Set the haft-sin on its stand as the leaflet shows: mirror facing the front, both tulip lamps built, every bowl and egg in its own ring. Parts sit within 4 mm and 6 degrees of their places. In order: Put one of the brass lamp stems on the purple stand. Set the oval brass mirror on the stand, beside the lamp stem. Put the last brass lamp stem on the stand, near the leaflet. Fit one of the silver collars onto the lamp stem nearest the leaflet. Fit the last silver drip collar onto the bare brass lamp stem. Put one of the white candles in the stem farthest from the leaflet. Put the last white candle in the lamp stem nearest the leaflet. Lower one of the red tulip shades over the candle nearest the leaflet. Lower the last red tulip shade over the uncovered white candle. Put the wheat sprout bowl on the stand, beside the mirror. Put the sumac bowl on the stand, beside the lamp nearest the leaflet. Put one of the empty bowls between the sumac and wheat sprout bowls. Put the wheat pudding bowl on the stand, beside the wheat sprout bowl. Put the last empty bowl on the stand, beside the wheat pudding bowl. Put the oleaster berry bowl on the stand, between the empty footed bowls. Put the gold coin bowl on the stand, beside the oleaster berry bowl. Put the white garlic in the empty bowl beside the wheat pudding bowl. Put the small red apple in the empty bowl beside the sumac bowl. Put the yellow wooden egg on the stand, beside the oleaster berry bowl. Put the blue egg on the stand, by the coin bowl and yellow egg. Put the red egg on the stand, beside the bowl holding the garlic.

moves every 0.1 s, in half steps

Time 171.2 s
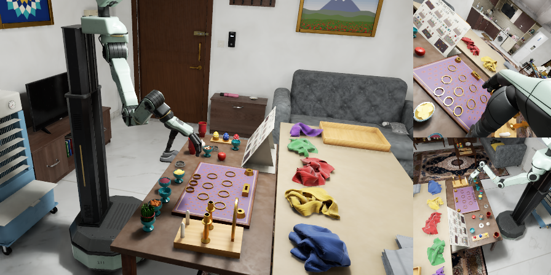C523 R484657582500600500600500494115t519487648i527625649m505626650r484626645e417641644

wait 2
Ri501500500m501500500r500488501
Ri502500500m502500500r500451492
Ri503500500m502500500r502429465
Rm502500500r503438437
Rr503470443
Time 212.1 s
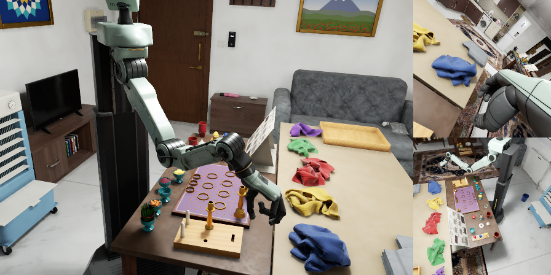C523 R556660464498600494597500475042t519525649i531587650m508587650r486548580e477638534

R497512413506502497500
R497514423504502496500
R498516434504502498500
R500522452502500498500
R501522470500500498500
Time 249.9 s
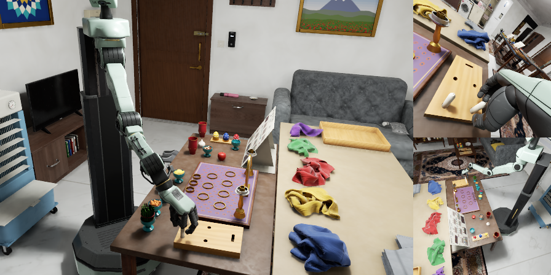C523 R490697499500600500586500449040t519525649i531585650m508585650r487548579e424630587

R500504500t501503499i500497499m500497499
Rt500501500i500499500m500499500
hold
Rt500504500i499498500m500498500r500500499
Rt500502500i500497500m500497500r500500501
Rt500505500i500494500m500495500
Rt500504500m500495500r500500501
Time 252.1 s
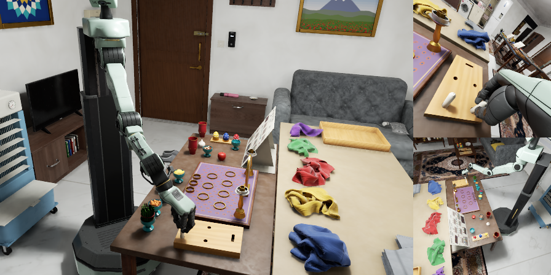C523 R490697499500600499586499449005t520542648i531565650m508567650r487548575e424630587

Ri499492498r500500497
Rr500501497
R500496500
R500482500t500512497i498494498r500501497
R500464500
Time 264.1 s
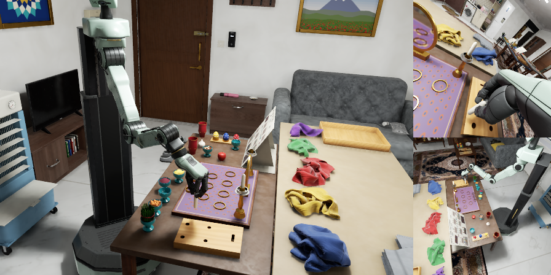C523 R503678532500600499588499452005t520543649i531566650m508567650r486552568e426649608

R557474583502494502500
R557476583502494500500
R557478583502494500500i499494498
R557478583500494500500
R557478585500494500500
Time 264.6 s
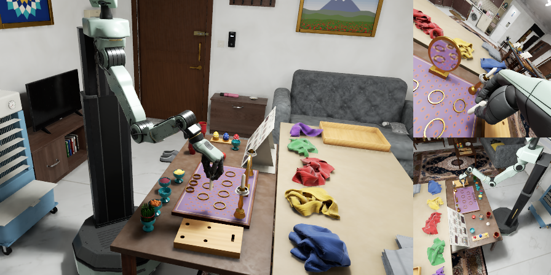C523 R519671555500600499590500457005t520543648i531566650m508567650r486552568e433651617

R557478583502494500500
R559478584502494500500
R559476584500494500500
R557478583500494500500
R557478583502494500500
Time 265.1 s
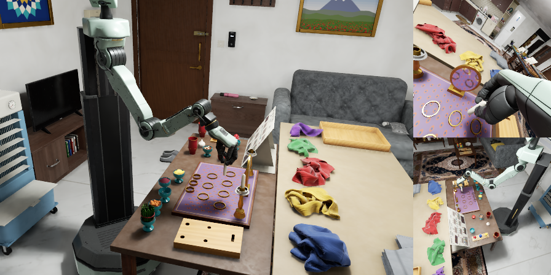C523 R535665579499600499592500462005t520543648i531566650m508567650r486552568e442651626

R557478583502494500500
R557478583500494500500
R557476583500494498500t499512497i499495498
R557478583500494498500
R557478583500494500500t498510497i499496498
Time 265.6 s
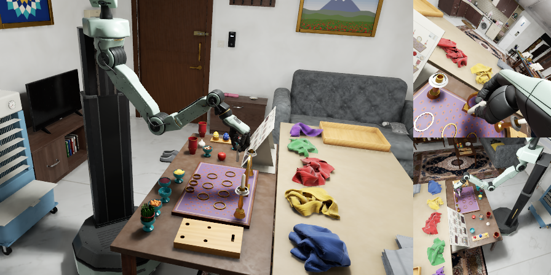C523 R551659602500600499594500467005t520543649i531566650m508567650r486552568e452647635

R557478583500494500500t498508497i499497499m499494497
R557480583502494500500
R557482583502494500500
R555484581500494498500
R551492577t499510497i499496498
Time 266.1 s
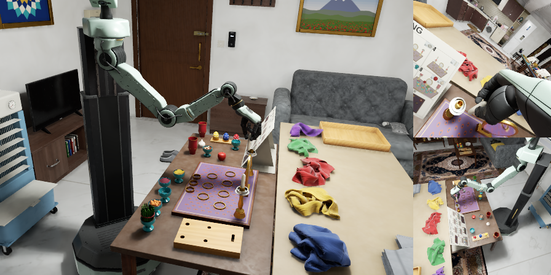C523 R567654625499600500596501472005t519542648i531566650m508567650r486552568e463639645

R537504556500496498500t500511497m500493497
R521514532t500512497i499495499
R509512513
Rt499508498i499497499m500494497
hold
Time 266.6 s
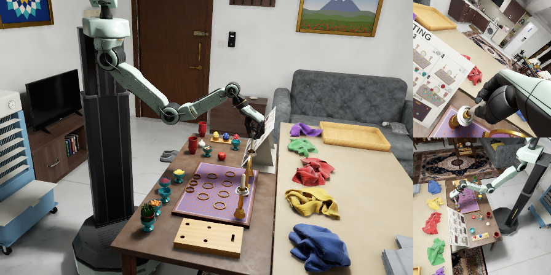C523 R571656632500600500596500473005t519542649i531566650m508567650r486552568e465637649

hold
hold
hold
R498504500
R496508500
R498508500
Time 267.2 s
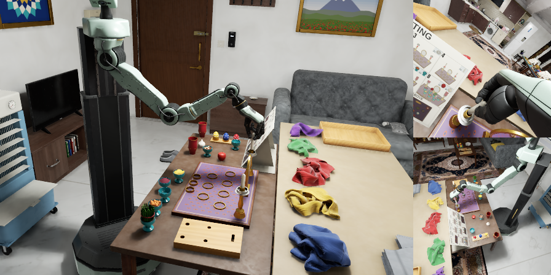C523 R571657632500600500596500473006t519542649i530567650m508568650r486552568e465638649

R500508500
R500512500
R498512500
R498510500
R500510500
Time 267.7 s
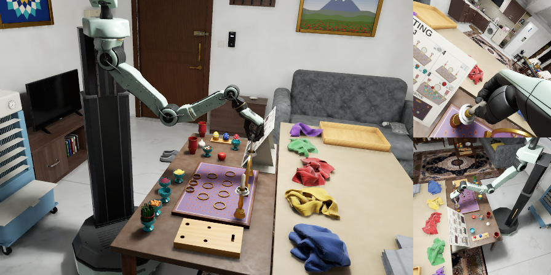C523 R571660632500600500596500473006t519542649i530567650m508567650r486552568e464639649

R500512500
R500512500
R500512500
R498510500
R498510500
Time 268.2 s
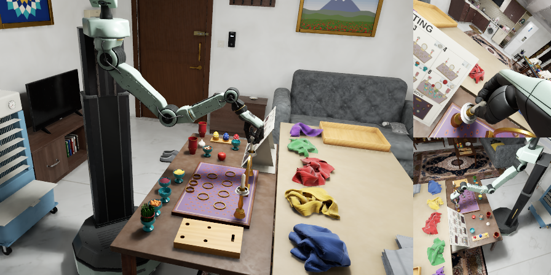C523 R570663632500600500596500473006t519542649i530567650m508568650r486552568e463640650

R500510500
R500510500
R500508500
hold
hold
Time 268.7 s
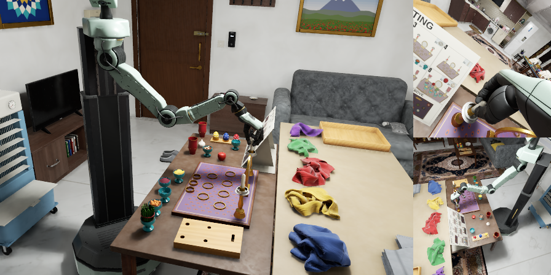C523 R571665632500600500596500473006t519542649i530566650m508567650r486552568e462641650

R500502500t499506498i500498500m499495498
R500504500t500502499i500499500m500498499
R500502500t500499500i500501500m500501500
hold
Rt500499500i500501500m500501500
R500500500i500501500m500501500
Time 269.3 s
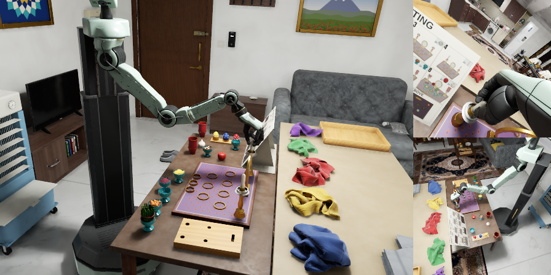C523 R571666632500600500596500473009t519540649i531568650m508569650r486552568e462641650

R500496500t500497500i500503500m500504500
R500490500t500494500i500509500m500509500r500499503
R500476500t500492500i500511500m500511500r500498507
R500460500t500490500i500512500m500511500r500497508
R498452504t500490500i500511500m500510500r500498508
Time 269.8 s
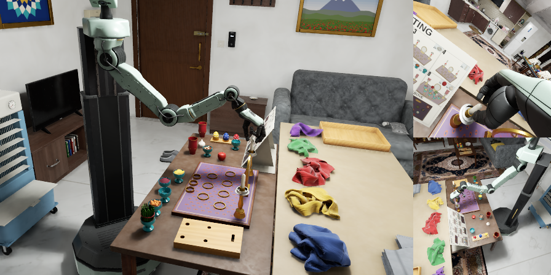C523 R571659632500600500596500473031t519531649i531581650m508581650r487549575e463640649

R493452511t500489500i500511500m500510500r500499505
R483466537t500489500i500511500m500511500r500500503
R470482564t500488500i500512500m500511500r500500502
R460500583t500488500i500512500m500512500
R458510591t500489500i500511500m500511500
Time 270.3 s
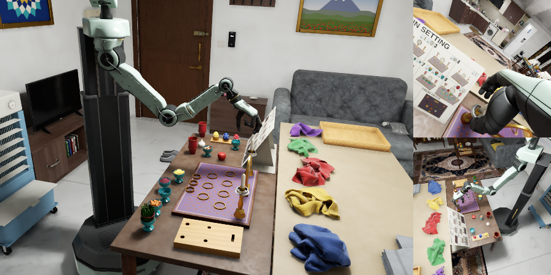C523 R563654647501600500596499473066t519514649i531599650m508598650r487548580e462642656

R457516593
R457520593
R455522592
R455520592
R457520593
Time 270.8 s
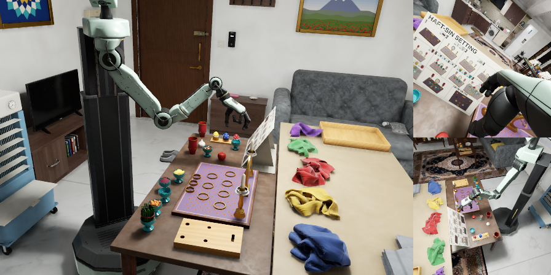C523 R551659673501600500596499473076t519508649i531604650m508604650r487548580e452651669

R457522593
R458522591
R455520592
R455520592
R457520593
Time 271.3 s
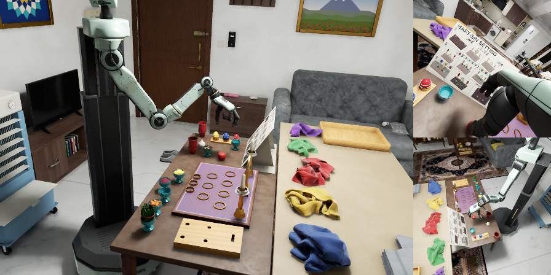C523 R539664699500600500596499473076t519508649i531604650m508604650r487548580e443657680

R458522591
R458520591
R456520590
R455520592
R458520591
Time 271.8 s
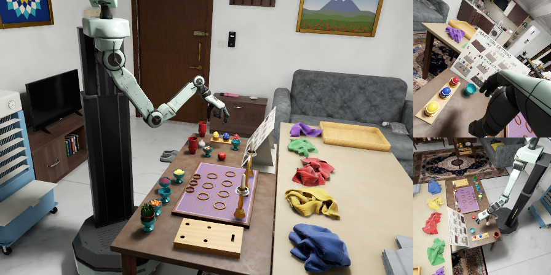C523 R527670725500600500596500473076t519508649i531604650m508604650r487548580e435659690

R458520591
R455520592
R455518592
R458522591
R458524591
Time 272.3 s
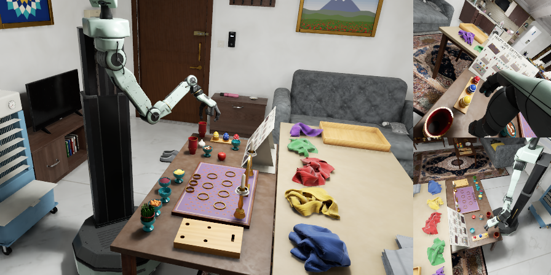C523 R515676750500600499596500473076t519508649i531604650m508604650r487548580e429658701

R458528587
R463530579
R473530558
R483528533500500500500
R493518513
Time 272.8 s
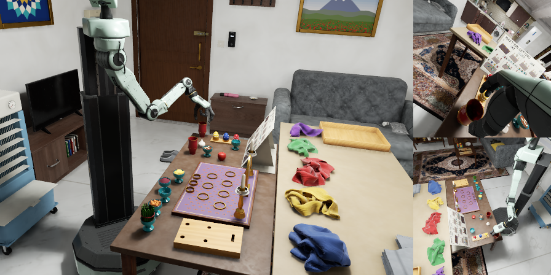C523 R507684766500600499596500473076t519508649i531604650m508604650r487548580e425656708

hold
hold
R498516500
R498534500
R498542500502500500500
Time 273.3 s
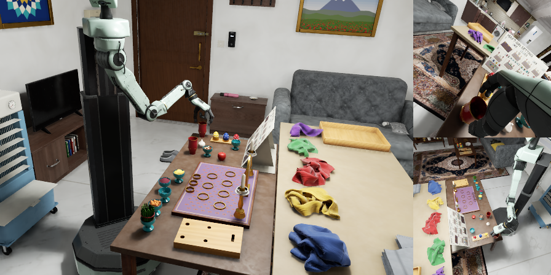C523 R507689767500600499596500473076t519508649i531604650m508604650r487548580e424656707

R498538500
R500522498
hold
R500500500
hold
Rt500501500i500498500m500498500
Rt500504500i500495500m500495500
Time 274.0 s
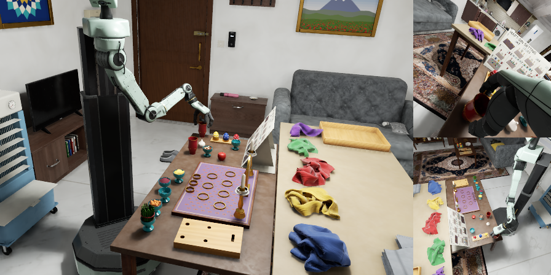C523 R507694767500600500596500473075t519509649i531603650m508603650r487548580e423658706

Ri500495500
Rt500504500i500495500m500495500
Rt500503500i500495500m500495500
Rt500503500i500495500m500495500
Rt500504500i500495500m500495500
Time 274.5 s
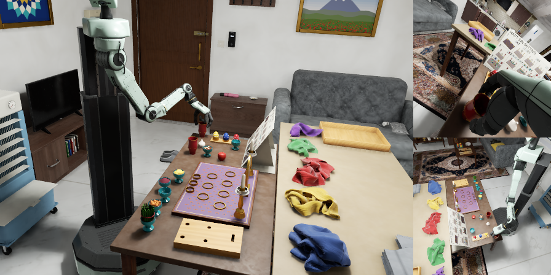C523 R507694767500600500596500473062t519514649i531595650m508595650r487548580e423658706

Rt500504500i500495500m500495500
Rt500504500i500495500m500495500
Rt500504500i500495500m500495500
Rt500504500i500495500m500495500
Rt500505500i500495500m500495500
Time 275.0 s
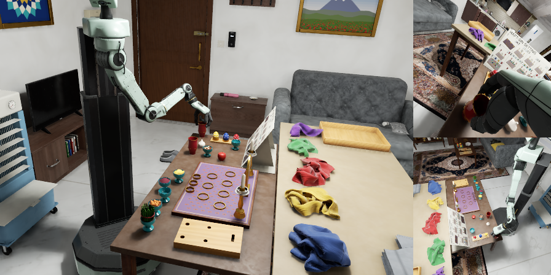C523 R507694767500600500596500473051t519518649i531588650m508588650r487548580e423658706

Rt500502500i500499500m500499500
Rt501509499i499498499m500498499r500500498
Rt501515498i499495499m500495498r500500496
Rt501516497i499493499m500493498
Rt501516497i499491499m500491498r500500496
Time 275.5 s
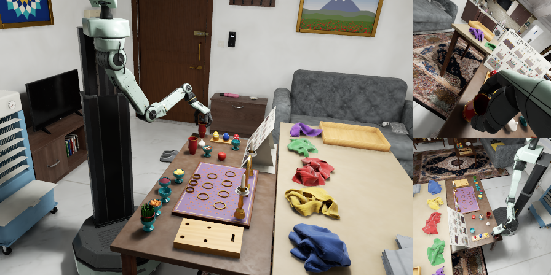C523 R507694767500600500596500473048t520521649i531588650m508588650r487548576e423658706

Rr500500497
Rr500500497
Rr500501497
hold
R500496500r500501497
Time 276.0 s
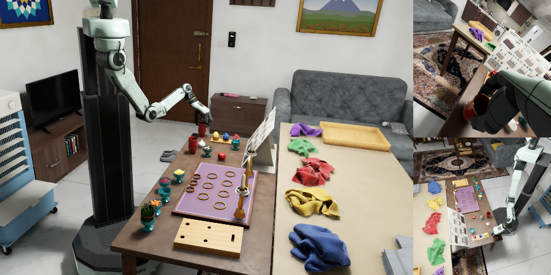C523 R507694767500600500596500473048t520520648i531587650m508588650r487549572e423658706

R502478498
R505456490r500501497
R515438471
R525428448
R533432429t500516498r500502499
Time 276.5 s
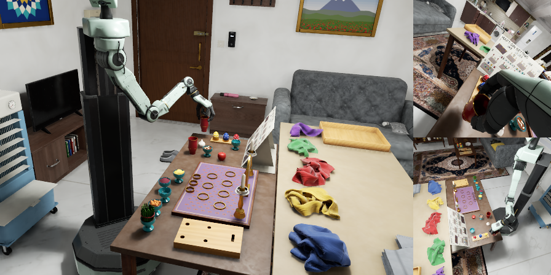C523 R511679758500600501596500473048t520520648i531587650m508588650r487550568e426657705

R538444417
R542454413
R544458412
R542460409
R542462409
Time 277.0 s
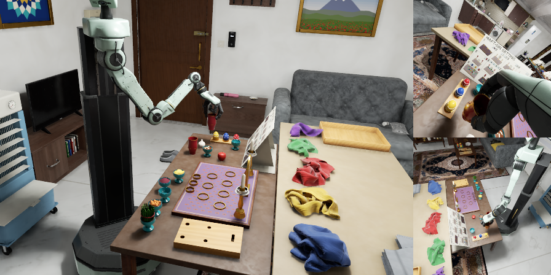C523 R523667734500600501596500473048t519520649i531587650m508588650r487552568e433657697

R544464410498500500500
R544464410
R545464408
R543462407
R542462409
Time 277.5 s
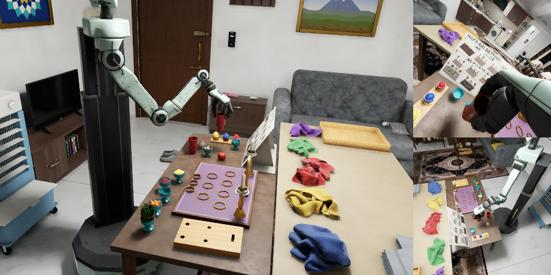C523 R535656708500600500596500473048t519520649i531587650m508588650r487552568e443655687

R542464409
R545464408
R545462408
R542462409
R542464409
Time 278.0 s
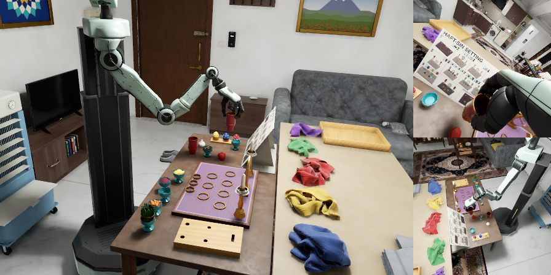C523 R547646682499600500596501473048t519520649i531587650m508588650r487552568e454648676

R542464409
R545462408
R545462408
R543462407
R542464409
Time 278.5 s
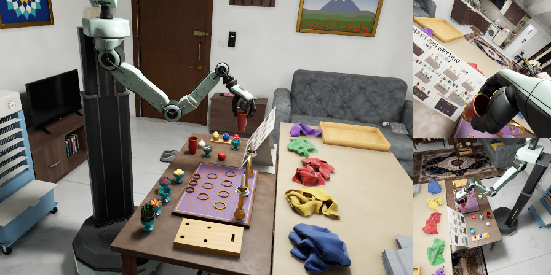C523 R560636657499600500596501473048t519520649i531587650m508588650r487552568e466638663

R543468407
R543474407
R542484411t502516498m499492498
R532506431
R522530454
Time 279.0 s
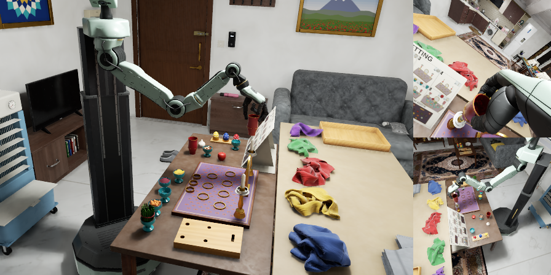C523 R570634634499600500596501473048t519520649i530587650m508588650r487552568e473628650

R510560479
R502580496498500498500
R498574504
R498552502
R500528500
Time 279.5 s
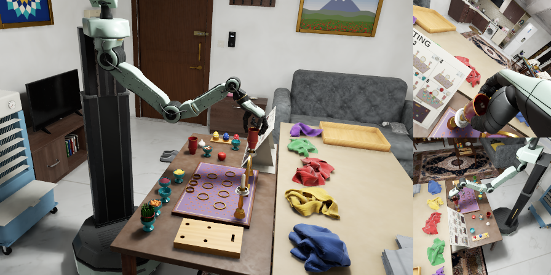C523 R571651632500600499596500473048t520520649i530587650m508587650r487552568e467635649

hold
hold
hold
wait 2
R498504500502500500500
R500508500
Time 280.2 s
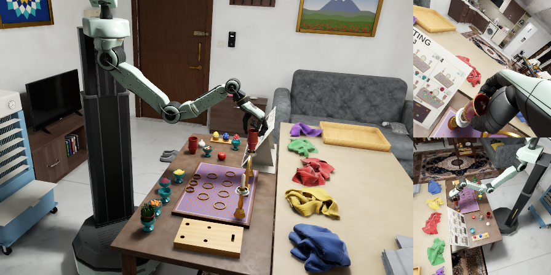C523 R571652632500600500596500473048t520520649i530587650m508587650r487552568e467636649

R500510498502500502500
R500510498502500502500
R500510498
R500510500t500516498
R500510500
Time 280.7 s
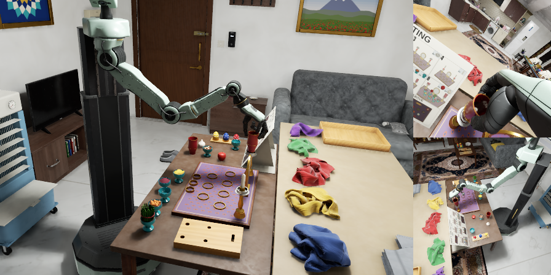C523 R571655632499600501596501473048t519520649i530587650m508587650r487552568e466636649

R498510500
R498510500
R500510500
R500510500
R500510500
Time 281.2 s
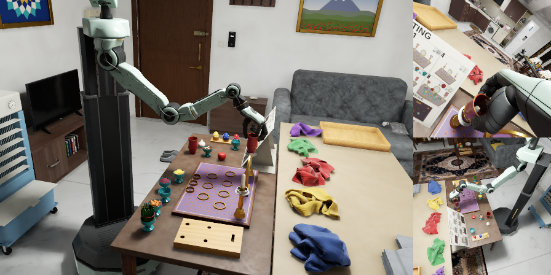C523 R571658632499600501596501473048t519520649i530587650m508587650r487552568e466637649

R500506500
R498502500
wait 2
R500500500t501514498i500493499m500493498
R500502500t500506499i500497499m500497499
R500500500t500499500i500501500m500501500
hold
Ri500501500m500501500
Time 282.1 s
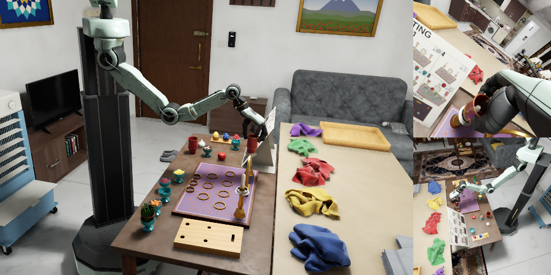C523 R571659632499600501596501473051t519518649i531588650m508589650r487552568e465638649

R500498500t500499500i500501500m500501500
R500496500t500498500i500503500m500502500
R500490500t500494500i500507500m500507500r500499502
R498476500t501492500i500510500m500510500r500497507
R498462502t501491500i500512500m500511500r500497508
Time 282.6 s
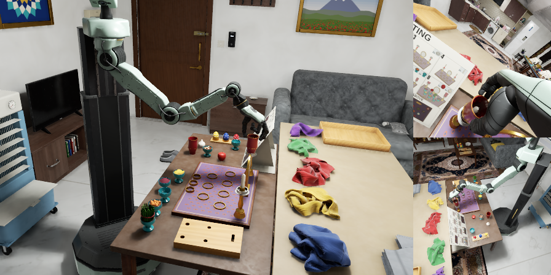C523 R571655632499600501596501473066t519512649i531597650m508597650r487550572e466637649

R489454509i500509500m500508500r500498508
R476456520t500498500r500499505
R454470540r500500504
R433484556r500500502
R420496567
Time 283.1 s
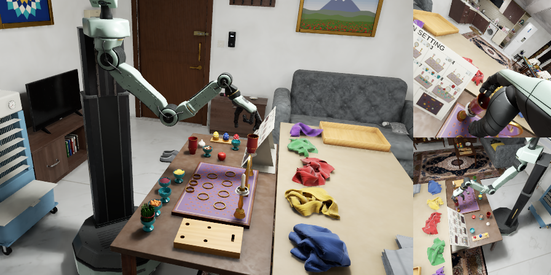C523 R559646642500600501596500473076t519508649i531604650m508603650r487549579e463641653

R417504569
R419510569
R419514569
R419520569
R420524567500500502500
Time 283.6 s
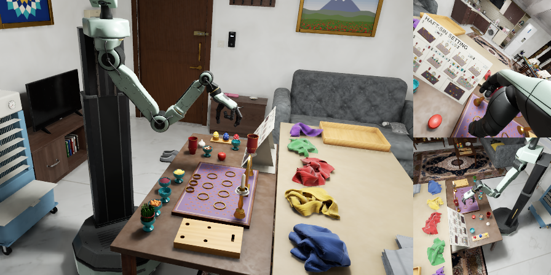C523 R537650661500600501596500473076t519508649i531604650m508603650r487549579e449654663

R420528567
R420532567
R424536565
R424540565
R424544565
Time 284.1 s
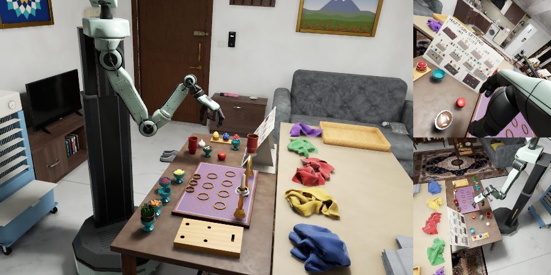C523 R515659680500600500596500473076t519508649i531604650m508603650r487549579e430665671

R426546562
R428552560
R430558558500500500500
R439566551
R448570543
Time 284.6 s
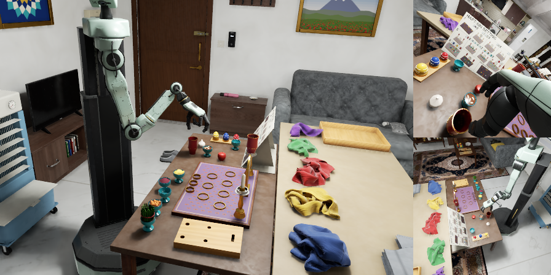C523 R497675695501600500596499473076t519508649i531604650m508603650r487549579e407672672

R467562527
R485546511
R496526504
hold
hold
hold
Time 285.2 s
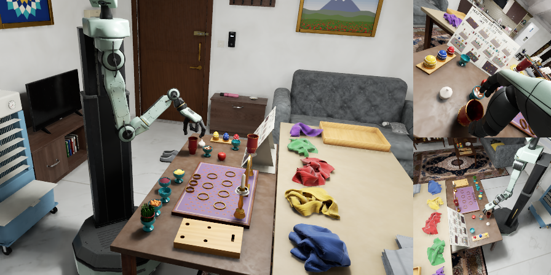C523 R494684698500600500596500473076t519508649i531604650m508603650r487549579e399673669

hold
R498518500
R498538500
R498544500498498500500
R498540498
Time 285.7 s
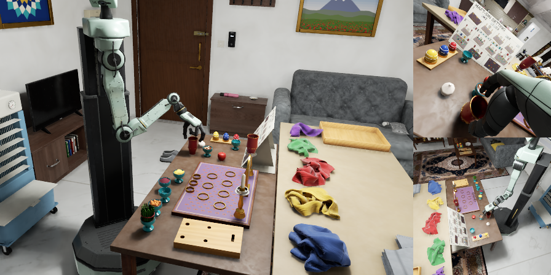C523 R493691698500600499597500474076t519508649i531604650m508603650r487549579e396674667

R498524498
R500508500
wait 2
Rt500501500i500499500m500498500
Rt500505500i500495500m500495500
hold
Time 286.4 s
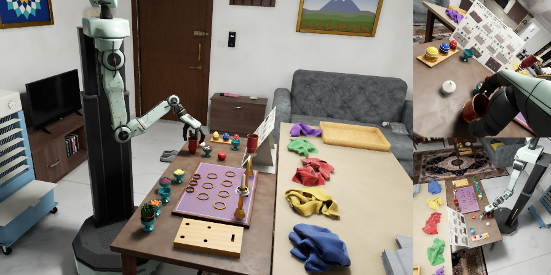C523 R493694698500600499597500474073t519509649i531602650m508601650r487549579e394674666

Ri500495500m500495500
Rt500504500i500495500m500495500
Rt500504500i500495500m500495500
Rt500504500i500495500m500495500
Rt500504500i500495500m500495500
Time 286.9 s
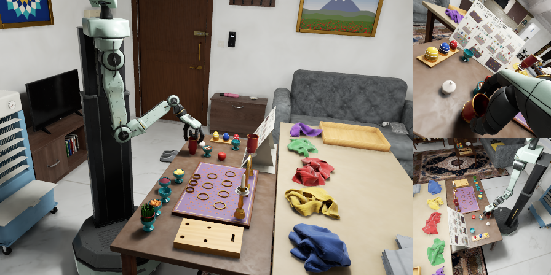C523 R493694698500600499597500474059t520516649i531594650m508594650r487549579e394674666

Rt500504500i500495500m500495500
Rt500504500i500495500m500495500
Rt500504500i500495500m501495500
Rt500499500i500494500m501495500
Rt500504499i500498499m500499499
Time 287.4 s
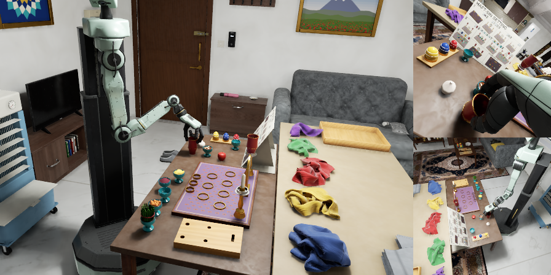C523 R493694698500600499597500474050t520518649i531588650m508588650r487549579e394674666

Rt501511499i499497499m500497499r500500497
Rt501518498i499496499m499495498
Rt501517498i499494499r500500496
Rt501516498i499491499m500492498r500500497
Rm500491498r500500497
